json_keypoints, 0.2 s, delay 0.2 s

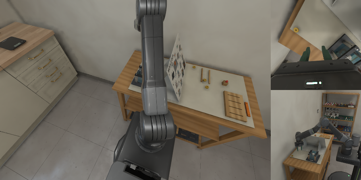R 661 218 141, -1 0 -100, -72 -69 0, 41. Base. Camera -101 27 728, 53 20 -82, 35 -94 0
{"arm": {"points": [661.4, 217.8, 261.3, 682.8, 238.8, 141.2, 638.6, 196.8, 141.4]}, "base": [0.0, 0.0, 0.000]}

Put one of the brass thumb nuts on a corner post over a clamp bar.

{"arm": {"points": [758.4, 236.5, 212.8, 772.4, 263.8, 92.8, 744.6, 209.6, 92.8]}, "base": [0.0, -0.2, 0.000]}
